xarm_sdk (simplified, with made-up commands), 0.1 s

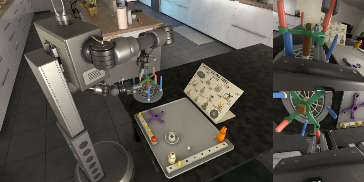R 464 -64 1034, -27 7 -96, -26 -97 1, 13. L 463 -61 928, 85 -53 0, -53 -85 0, 0. Base. Camera -272 -827 1753, 52 57 -64, 71 -70 -5
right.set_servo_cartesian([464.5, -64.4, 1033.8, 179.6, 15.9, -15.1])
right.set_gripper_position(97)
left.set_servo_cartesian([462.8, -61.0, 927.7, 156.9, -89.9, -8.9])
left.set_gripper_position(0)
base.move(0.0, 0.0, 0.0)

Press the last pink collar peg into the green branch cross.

right.set_servo_cartesian([467.2, -62.7, 1030.0, 180.0, 15.5, -15.1])
right.set_gripper_position(0)
left.set_servo_cartesian([462.6, -62.2, 927.7, 225.6, -89.9, -77.7])
left.set_gripper_position(3)
